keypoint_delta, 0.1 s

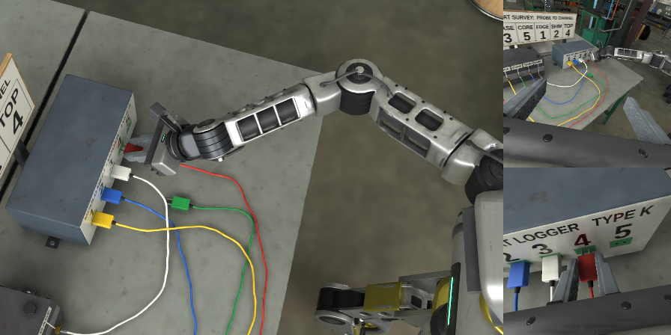R -120 1048 499, -74 65 18, 23 0 97, 24. L 178 735 -93, -45 32 83, 88 -1 48, 110. Camera 1108, 10 91 41, 99 -11 0

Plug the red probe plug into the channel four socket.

R494501501506500524495500478 L499500500
